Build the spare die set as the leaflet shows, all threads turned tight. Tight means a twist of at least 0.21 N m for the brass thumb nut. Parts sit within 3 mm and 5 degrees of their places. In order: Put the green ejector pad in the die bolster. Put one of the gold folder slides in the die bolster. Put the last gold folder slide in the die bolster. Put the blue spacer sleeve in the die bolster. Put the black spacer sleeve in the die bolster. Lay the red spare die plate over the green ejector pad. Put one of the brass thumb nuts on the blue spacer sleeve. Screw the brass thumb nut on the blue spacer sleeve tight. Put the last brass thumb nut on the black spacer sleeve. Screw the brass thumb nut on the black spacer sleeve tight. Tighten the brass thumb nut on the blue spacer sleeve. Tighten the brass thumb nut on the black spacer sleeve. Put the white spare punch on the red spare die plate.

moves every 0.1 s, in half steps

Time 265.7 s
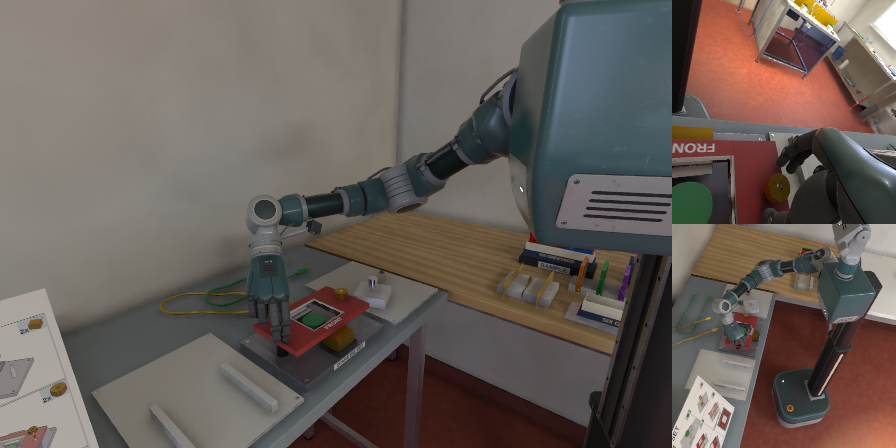C517 R472602406500600500522500402046t515516624i523577626m506577625r491540566l479539559e539546457

Rt500505500i500494500m500495500
Rt500504500i500494500m500495500
Rt500504500i500494500m500495500
Rt500504500i500494500m500495500
Rt500504500i500494500m500495500
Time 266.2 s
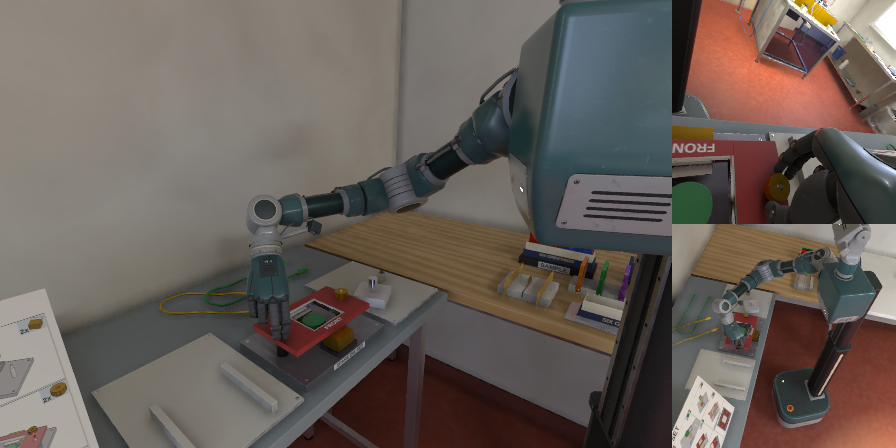C517 R472602406500600500522500402031t515522624i523568626m506569625r491540566l479539559e539546457

Rt500504500i500494500m500495500
Rt500499500i500498499m500495500
Rt500499500i500499499m500495500
Rm500494500
Rt500507499i499495499m500497499
Rt502520495i499489497m500492496r500501498l500501498
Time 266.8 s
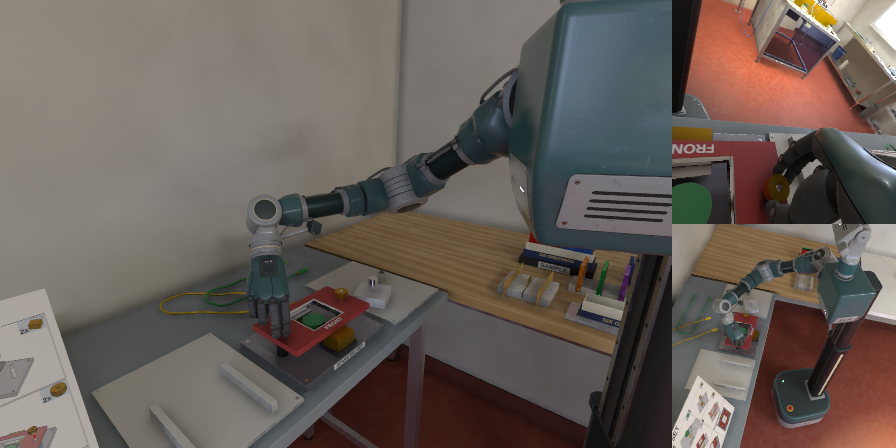C517 R472602406500600500522500402024t515524624i524564625m506562626r491540566l479539559e539546457

Rt503530490i498484495m499487493r500500497l500500497
Rt503532488i497483494m499485492l501500497
Rt503532488i497482494m499484492r499500497l501500497
Rr499500497
Rt504531488r500500497l500500498
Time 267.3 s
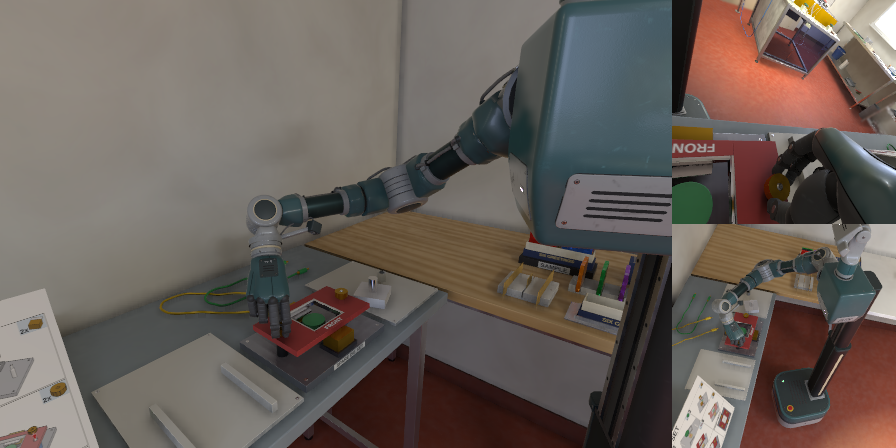C517 R472602406500600500522500402021t514526624i525563626m505561625r490540561l479539555e539546457

Rr500501497l500500498
hold
Ri496482493m500485493r500501498l500501498
hold
Rr500501498
Rt504528490i497483494m500486494l500501499
Rt503522493i497486495m501489495
Rr499501499l500501499
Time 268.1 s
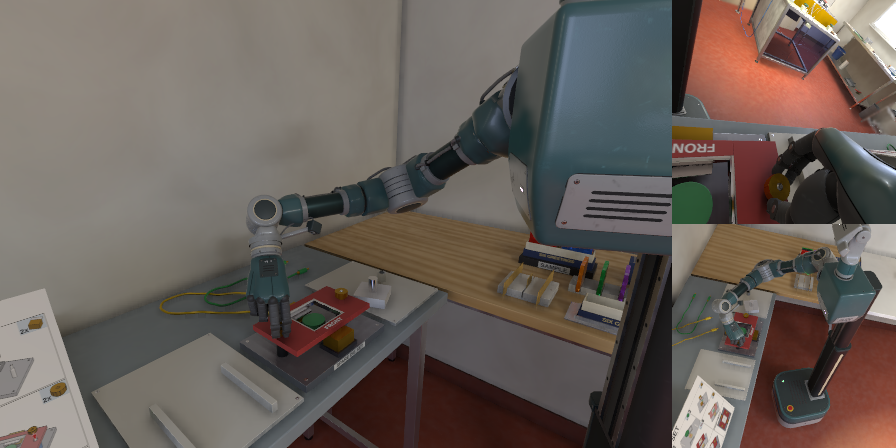C517 R472602406500600500522500402021t515526624i524563626m506561625r490542556l478541551e539546457

R502498499501506502500
R502498499501518502500t503523493r500501499
R503498498500528500500
R503498498500532500500t504526492i498485495m499488495
R502498499500532500500t506529490i497484494m499486494
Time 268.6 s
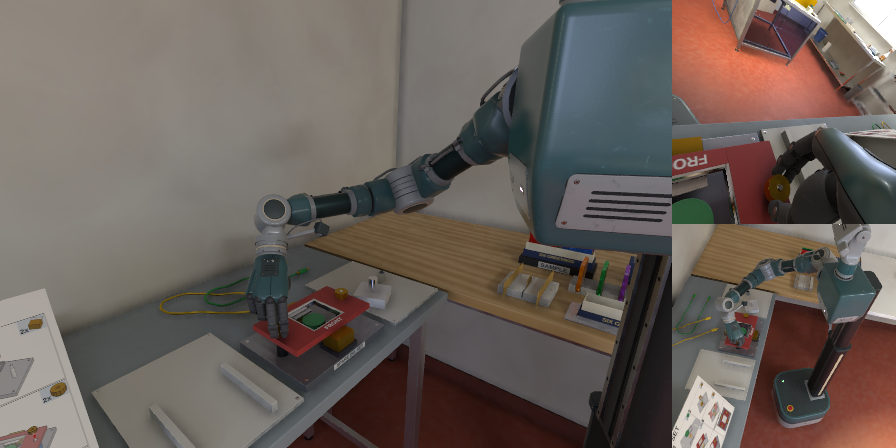C517 R473602406500600500503500400021t511526624i524562625m507562626r490543556l478542551e543547459

R502498499501532502500t508533488i497483494m498484493
R503498498500532500500t509532488m498484492
R503498498500532500500t511532488i497483493
R503498496500532500500
R503498498501534502500
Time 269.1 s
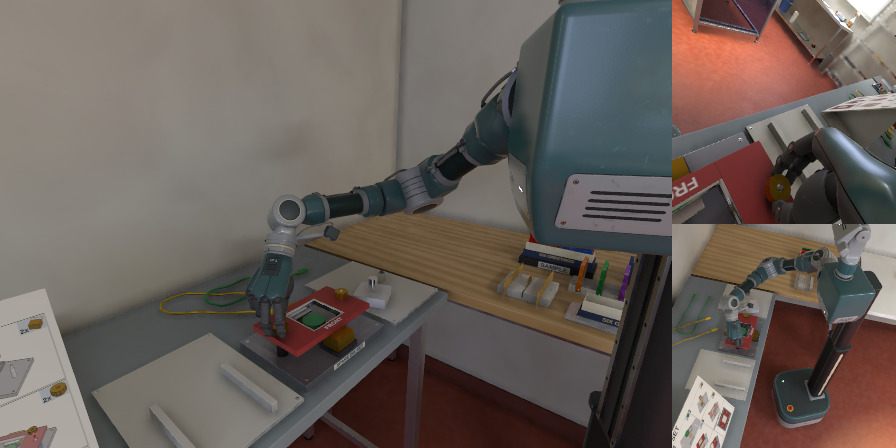C517 R473602406500600500479500402019t508527623i525561625m505561625r490543556l478542551e549548462

R503498498500530500500t515532488i496483493
R503498498500520500500e512496509
R503498498500514500500t518531488
R501498497500500500500
Rt519532488i495483493
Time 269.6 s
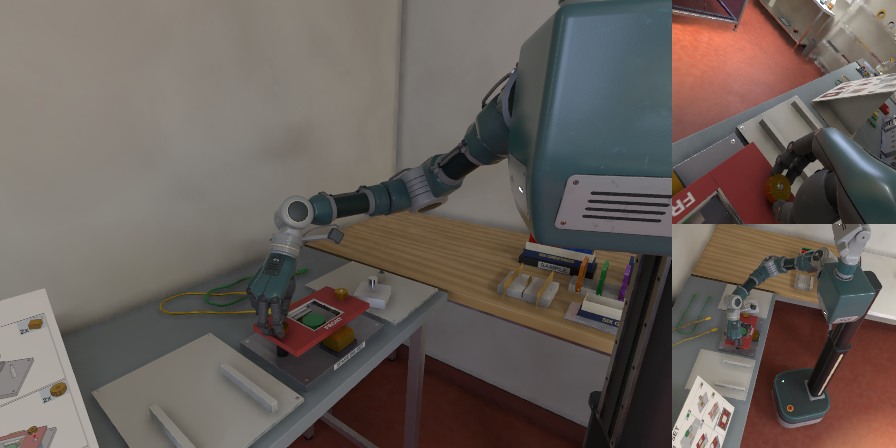C517 R472602406500600500467500406018t508528623i526561625m505561625r490543556l478542551e552548464

hold
Rt519532487i495482493
hold
Rt515528490i497484494m500488495
Rt507512498i499493498m500495498
Rt499500500i500500499m500501500
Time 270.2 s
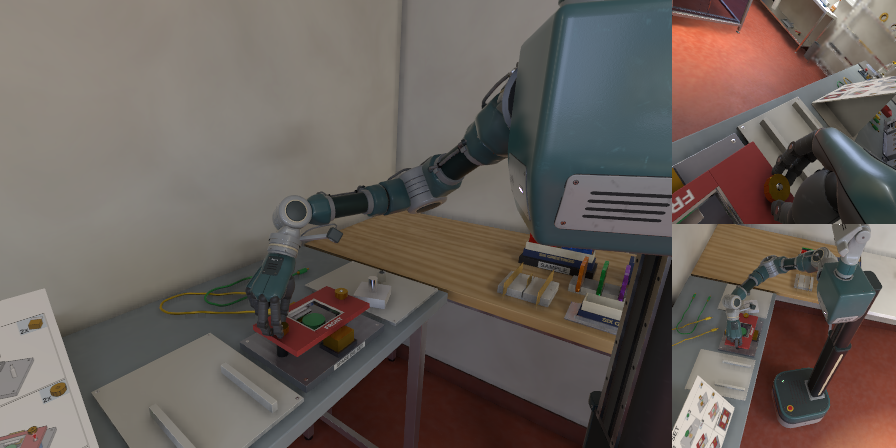C517 R472602406500600500467500406020t509526624i525562625m505561625r490543556l478542551e551548463

Rt499499500i500501500m500501500
R503500498t500499500i500502500m500502500
Rt501498500i500502500m500502500
R503498496t502496500i500504500m500505500r500500501
R501496497t505492500i499510500m500512500r500499502l500499501
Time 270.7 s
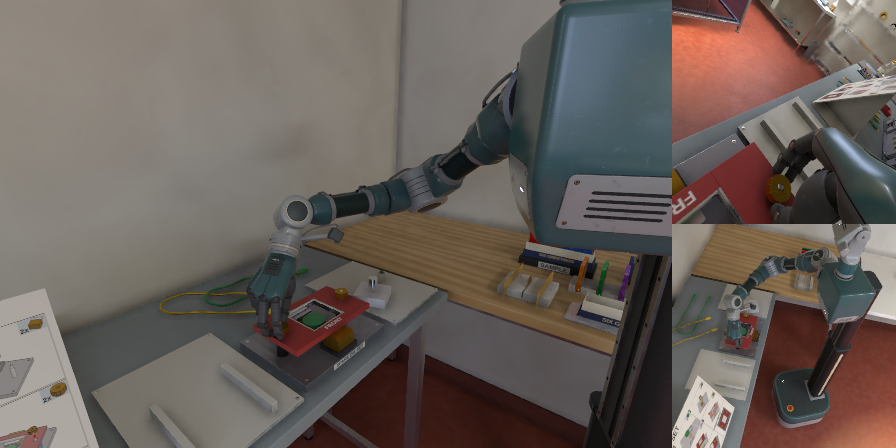C517 R473602406500600500467500406030t509522624i525567625m505566625r490543556l478541551e552548463

R502494499t505493500i499510500m501511500r500498506l501498505
R507478505500498500500t505496500r500499504l500499504
R518458515500494500500r500499507l501499506
R540452544500490500500t502501501
R569462574500484500500r500499503l501499504
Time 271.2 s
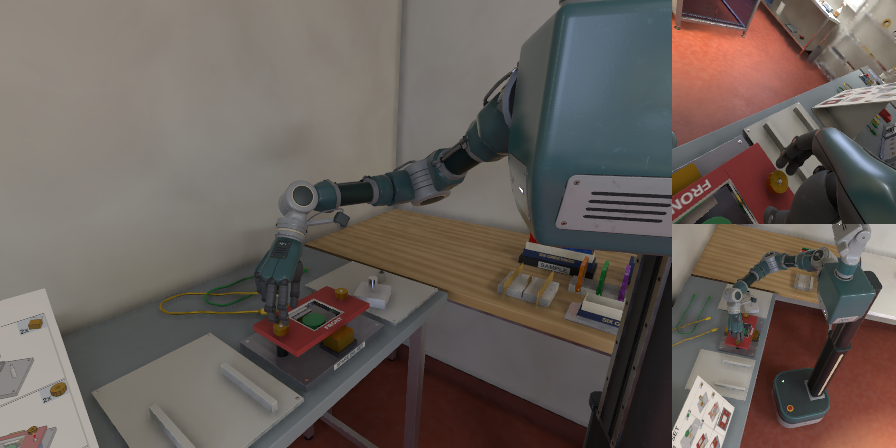C517 R476595410500600500470500405044t514517624i524576625m506576625r490540564l479539558e555544467

R588476595500482500500r500500502
R592486600502480499500l500500501
R590494601502480499500
R590500599502480499500
R591504598499482498500
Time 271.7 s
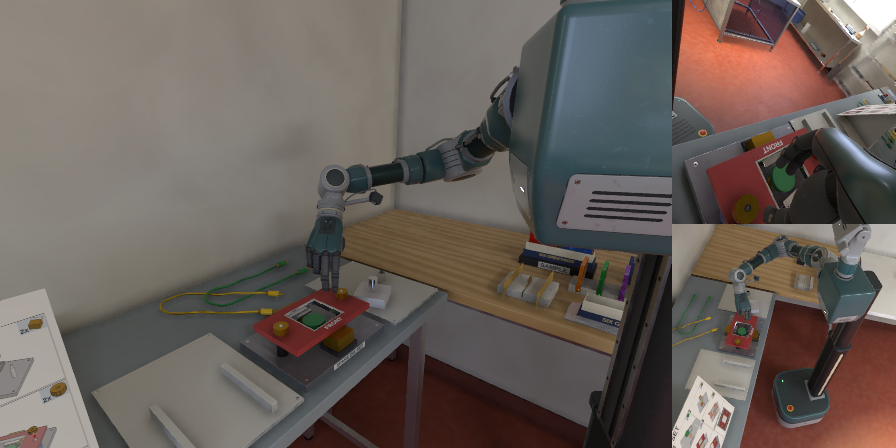C517 R500592438499600500488500401043t515518625i524576625m506576625r490540566l479539560e576532478

R592506600500482500500
R590508601502480499500
R589512597502480499500
R572520576501484497500
R554526555502488499500
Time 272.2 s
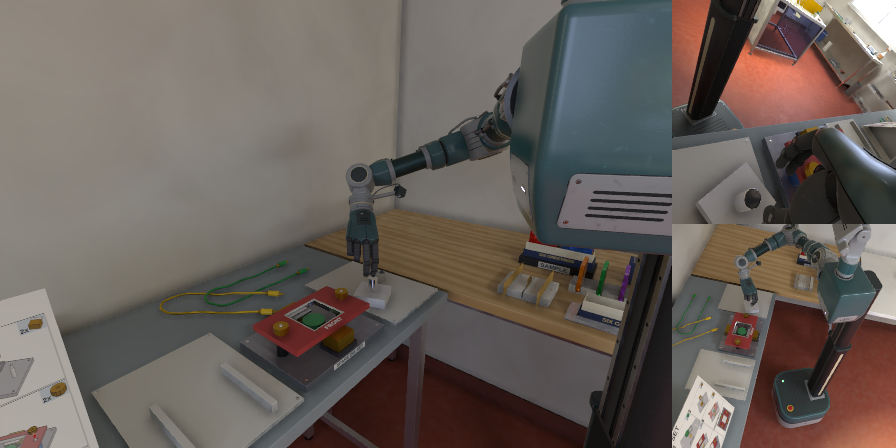C517 R521596461500600500503500400043t515518625i524576625m506576625r490540566l479539560e591520482

R529522527
hold
R502500499
hold
R501498497500500500500
R501506497t500505500i500496500m500495500
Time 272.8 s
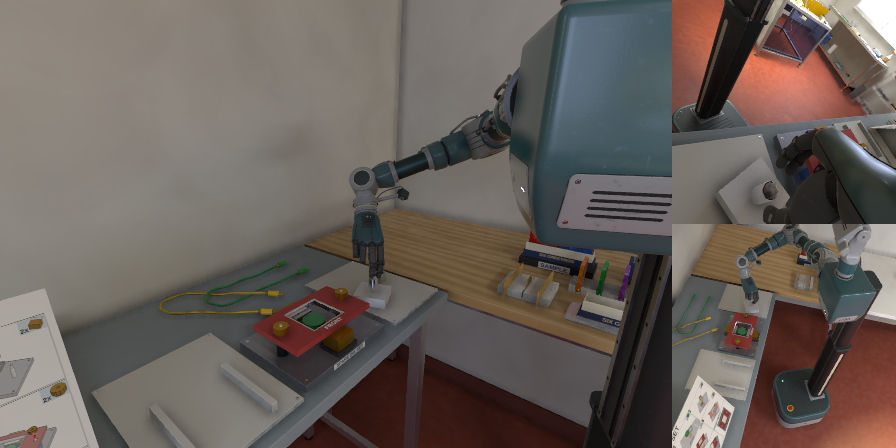C517 R523598464500600500505500400043t515518625i524576625m506576625r490540566l479539560e593519482

R500524496t500506500i500495500
R500540496t500506500i500495500m500495500
R500546496t500506500i500495500m500495500
R501542497t500506500i500495500m500495500
R503532496t500506500i500495500m500495500
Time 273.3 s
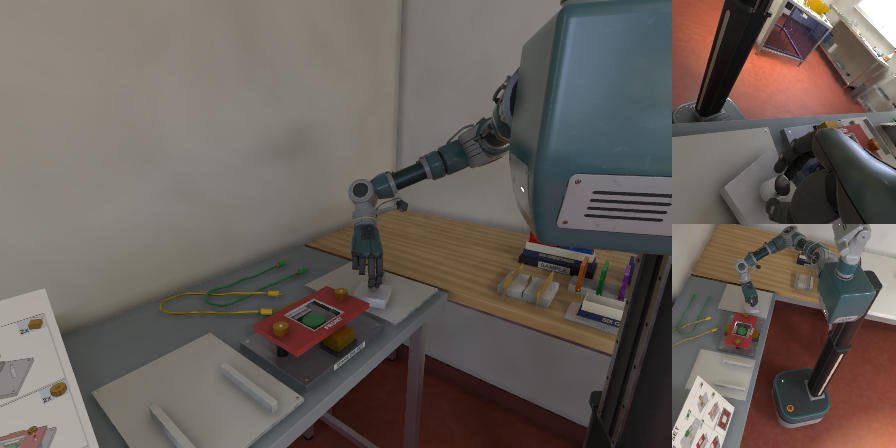C517 R523606463500600500505500400026t515527625i524568625m506568625r490540566l479539560e591524480

R503520496t500506500i500495500m500495500
R503510496t500500499i500495500m500495500
Ri500495500m500495500
Rt500506498i500499499m500499499
Rt501514497i499498499m500498498r500500498l500500498
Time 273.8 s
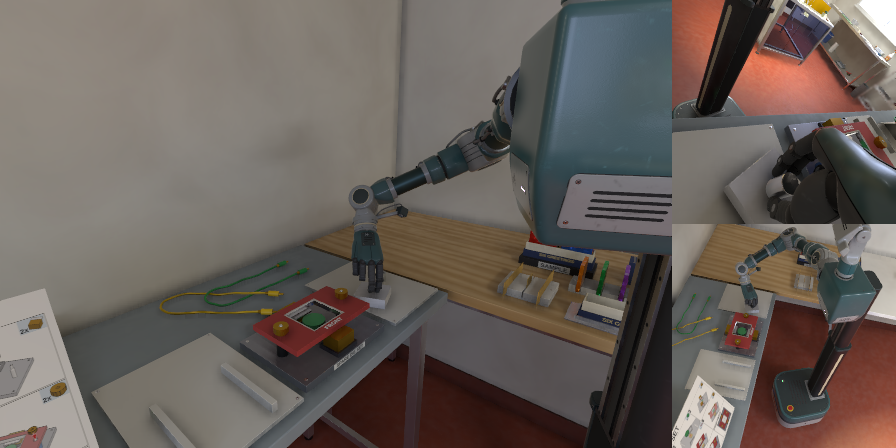C517 R523609463500600500504500400019t515529624i524563625m506562625r490540566l479539560e590526480

Rt502520495i499495498m500496497r500500497l501500497
Ri499493498m500493497
Ri499492497m500492497r500500497l501501497
Rr500500497
Rl500500498
Ri498492498r500500497l500500498
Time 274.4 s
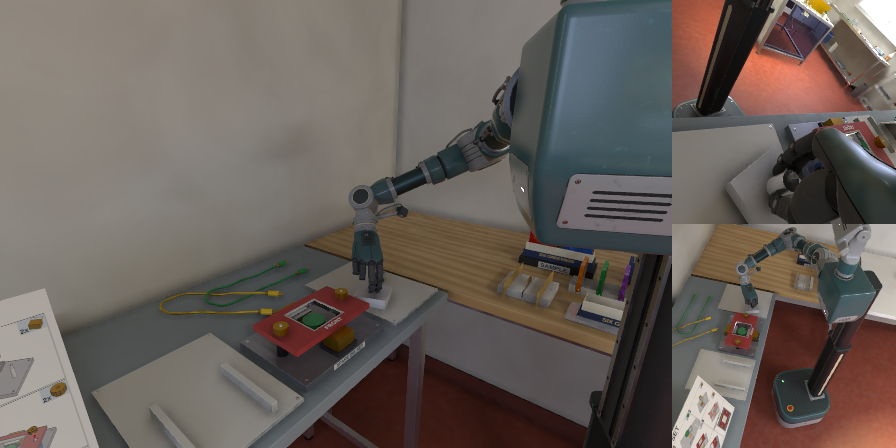C517 R523609463500600500504500400017t515532624i524563625m506563625r491540561l479540555e590526480

R501498497
Rr500501497l500501498
R501496497
R500474496500502500500
R496444493500506500500r499501498l500501499
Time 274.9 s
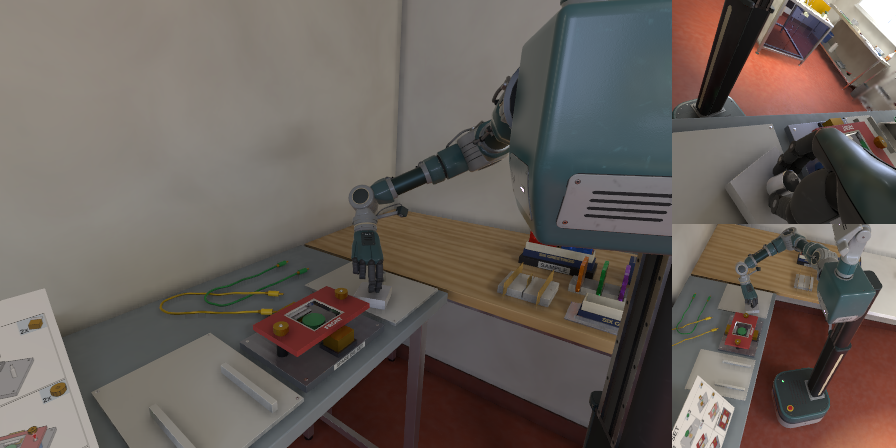C517 R523609463500600500504500400017t515532624i524564625m506563625r491541558l479540552e591525480

R485416481500512500500
R472402465500516500500
R455410447500518500500e497476506
R442426434500518500500e479498503
R433448425500518500500e465520499
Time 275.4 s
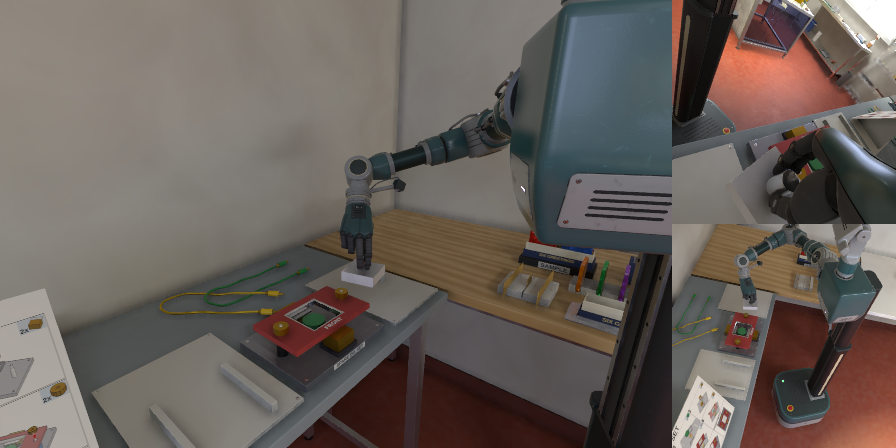C517 R515588454500600501491501400017t515532624i524564625m506563625r490542556l478541552e591519482

R429464418498518501500
R428480416498518501500
R429492414500518500500
R427506415501518502500
R431518417501518502500
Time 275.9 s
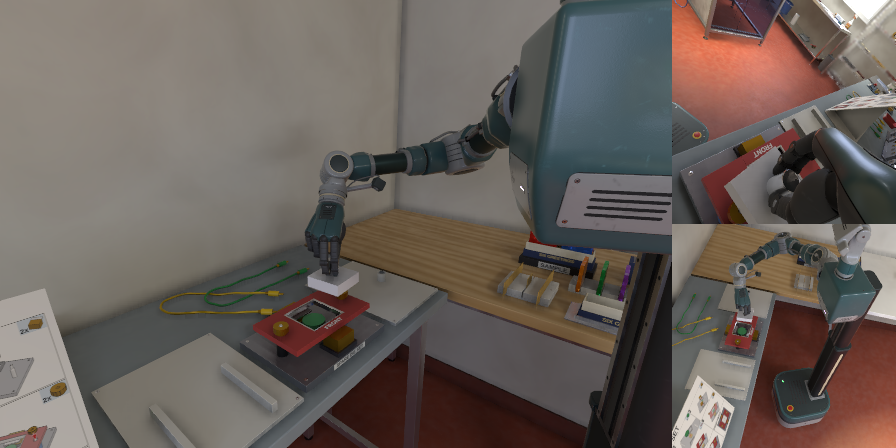C517 R496584434500600501476501403017t515532624i524564625m506563625r490542556l478541552e577530479

R447532433499516503500
R467542457498512501500
R487536480500508500500
R499518494
R502504499
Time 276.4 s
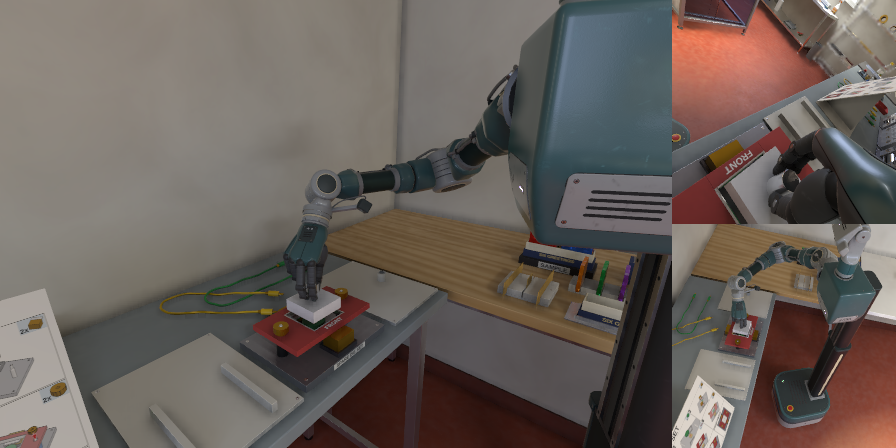C517 R488592424500600500467500405017t515532624i524564625m506563625r490542556l478541552e569538474

hold
hold
hold
R501498497
R500502496501498502500
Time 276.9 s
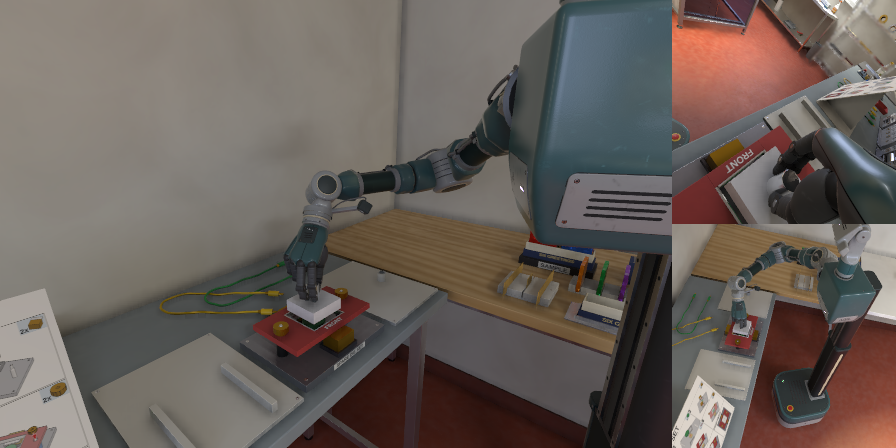C517 R488593425500600500467500405017t515532624i524564625m506563625r490542556l478541552e569538474

R500506496500496500500
R500508496500496500500
R501508497t502515496i499491497r500501499l500500499
R503510496
R503510498
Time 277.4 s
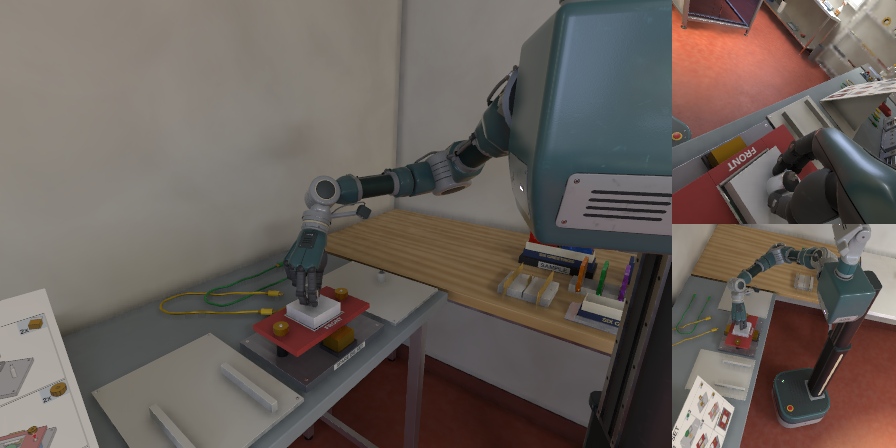C517 R488596424500600500469500405017t515532625i524563625m506563625r490543556l478541551e569540474

R502508499
R501508497
R501508497
R503510496
R501508497
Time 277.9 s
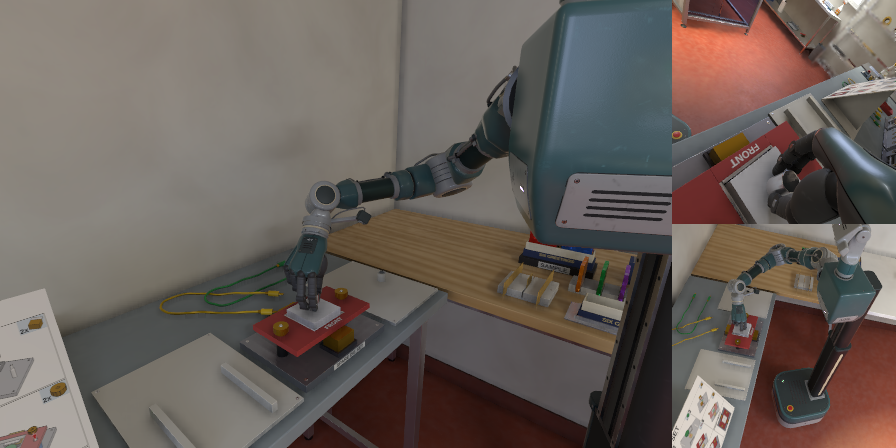C517 R488599424500600500469500405017t515532625i524563625m506563625r490543555l478541551e569541473

R503510496
R501496497
hold
hold
R503498496
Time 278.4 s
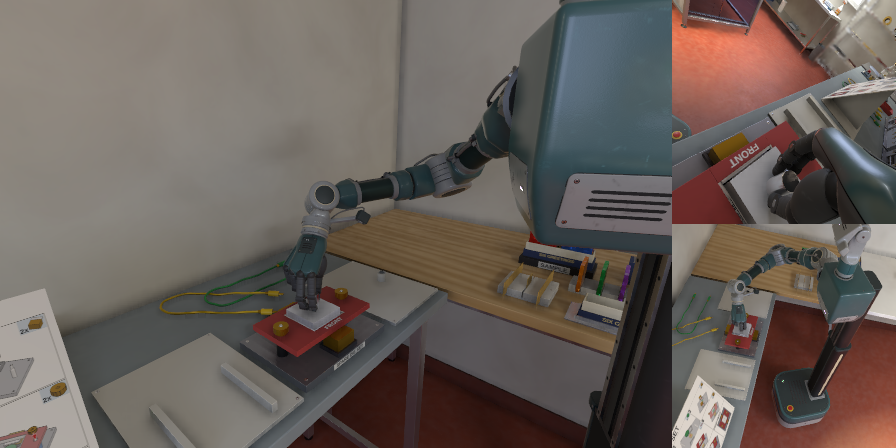C517 R487598424500600500469500405017t515532625i524563625m506563625r490543555l478541551e569541473

hold
hold
R503500496t500509498i499495499m500496499
Rt500501500i500499500m500499500
Rt500499500i500501500m500501500
Rt500499500i500501500m500502500
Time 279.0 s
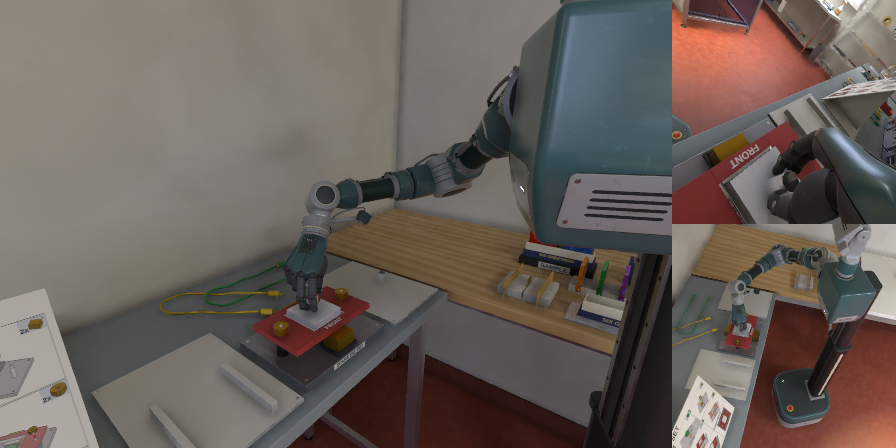C517 R488598424500600500469500405020t515530625i524565625m506564625r490543555l478541551e569541473

R502498499t500498500i500502500
R502494499t500498500i500503500m500503500
R501474497t500492500i500508500m500507500r500498502l500499501
R501450497t500487499i500513500m500512500r500498506l501498505
R502424495t500484499i499516500m500516500r500499505l501499504
R505408493t500483500i499517500m500517500r500500503l501499506
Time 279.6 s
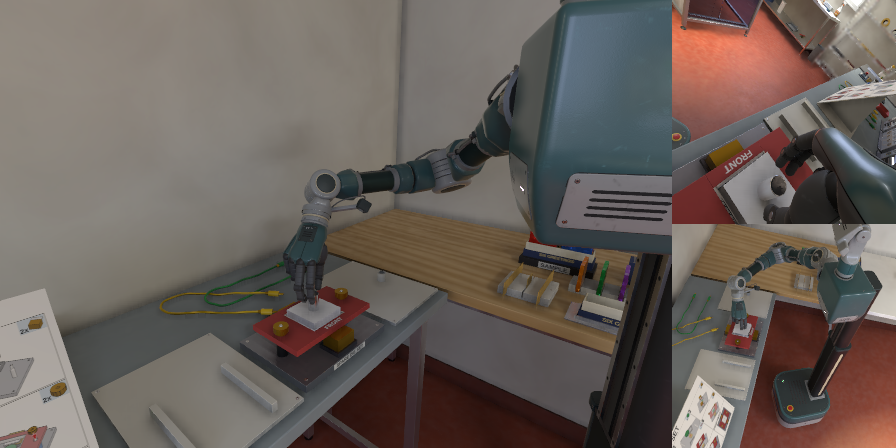C517 R488592424500600500469500405042t515519625i524576626m506575626r490540559l478540554e569538475

R512404489t500488500r500500505
R516410487t500493500i500505500l500499504
R516426484r500499503l500500502
R515444485r500500502
R510470490
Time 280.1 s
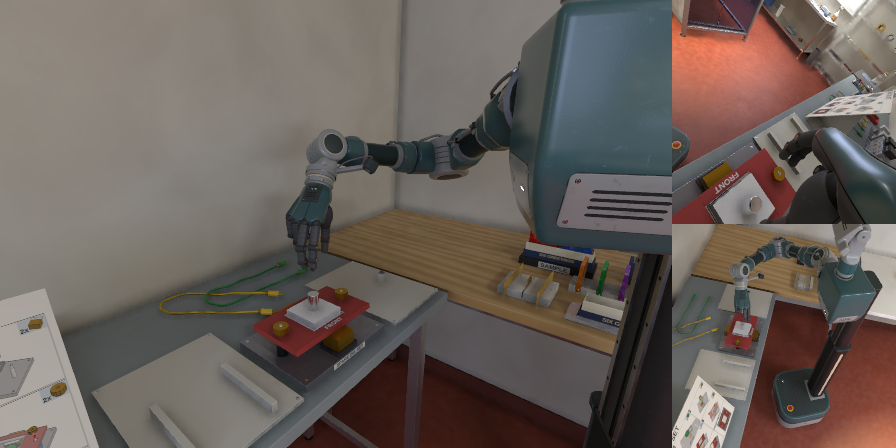C517 R491570422500600501469501405070t515504625i524590626m506589626r490540565l478539559e569531478

R505488493
hold
hold
hold
hold
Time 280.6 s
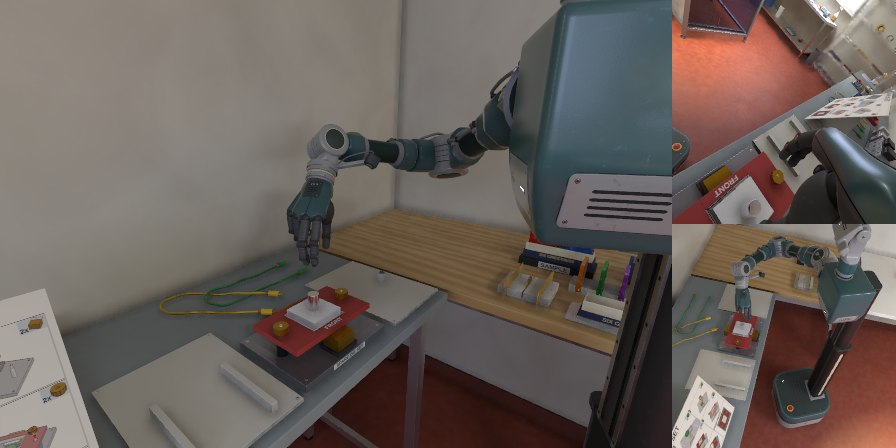C517 R492568421500600500469500405071t515504625i524590626m506589626r490540566l479539560e569531478

hold
hold
hold
hold
hold
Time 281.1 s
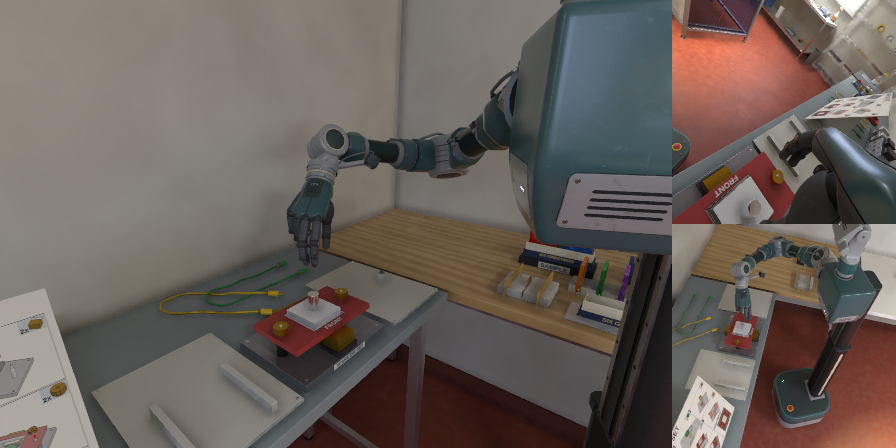C517 R492568421500600500469500405071t515504625i524590626m506589626r490540566l479539560e569531478

done
